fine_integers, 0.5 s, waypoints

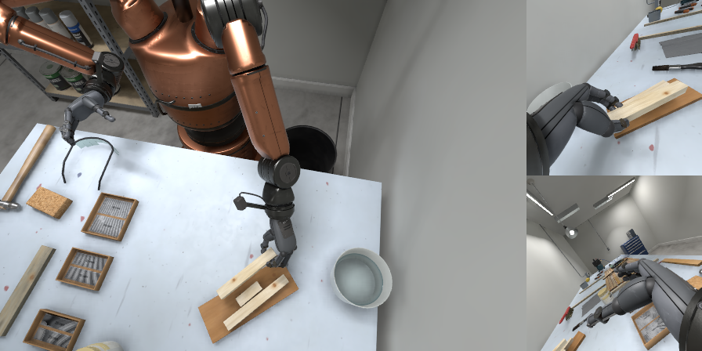R 478 -39 260, 67 74 -1, 74 -66 12, 81, tips 13 -10 103, 18 89 104, 3 90 105, -11 90 102. L 650 417 100, 39 -34 -86, -68 -73 -2, 18, tips 13 -23 104, 20 -53 105, 6 -53 105, -8 -34 50. Camera 755 460 749, -43 -14 -89, -22 97 -5
47813,-3886,26017,-17208,-8968,-17934,8060,1253,-1033,10330,1775,8897,10428,330,8961,10529,-1055,8988,10218,65013,41750,9960,26649,-10586,7463,1760,1292,-2284,10426,1998,-5319,10546,567,-5288,10480,-830,-3387,4973

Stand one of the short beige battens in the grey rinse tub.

47804,-3869,26011,-17209,-8970,-17939,8060,1251,-1032,10330,1776,8896,10428,329,8961,10529,-1056,8988,10219,64501,45848,15885,27102,-13427,3668,275,1493,-4327,9745,1817,-4131,10149,498,-4310,10087,-832,-3534,4751
